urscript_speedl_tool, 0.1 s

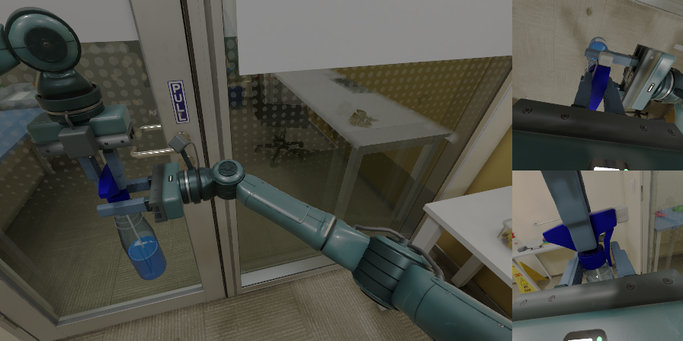R -254 294 310, -97 1 -26, -26 1 97, 42. L -238 254 309, 1 100 1, 96 -1 26, 19. Base. Head 0 37. Camera 1403, 0 60 80, 100 0 0

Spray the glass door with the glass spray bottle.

speedl(in_tool([0.000, 0.000, 0.000, 0.00, 0.00, 0.00]), a=5) # right
rq_move(119) # right
speedl(in_tool([0.000, 0.000, 0.000, 0.00, 0.00, 0.00]), a=5) # left
rq_move(255) # left
set_base([0.000, 0.000, 0.00])
set_head([0.00, 0.00])
